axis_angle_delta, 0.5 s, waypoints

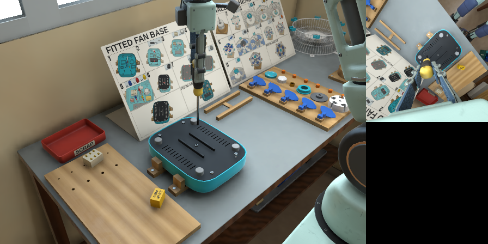R 522 -137 1037, 0 0 -100, -84 55 0, 31. Base. Camera -25 461 1469, 57 -57 -59, -71 -70 -1

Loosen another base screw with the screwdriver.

position: 5.7 -0.2 -0.5; rotation: 0.00 -0.01 -1.00 49.3; gripper: 2.2
base: 0.0 0.0 0.0
